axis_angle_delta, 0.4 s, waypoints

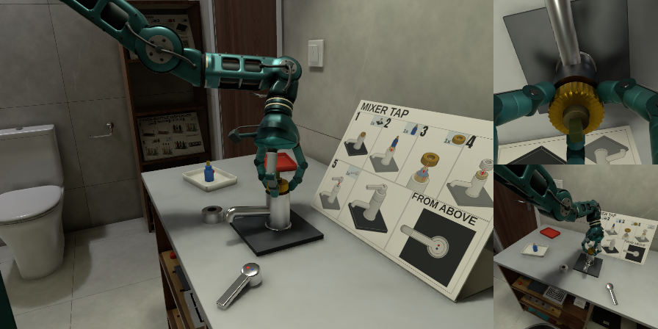R 435 -327 932, 0 0 -100, 88 47 0, 42, tips 0 -30 152, 26 15 152, -24 14 151. Camera -126 -830 1229, 65 70 -31, 72 -69 -4

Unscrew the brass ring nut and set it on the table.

position: 0.0 0.1 0.0; rotation: 0.01 0.00 1.00 41.2; gripper: 2.7; thumb: 0.0 1.2 -0.4; index: -1.6 -0.9 -0.6; middle: 1.4 -0.8 -0.5
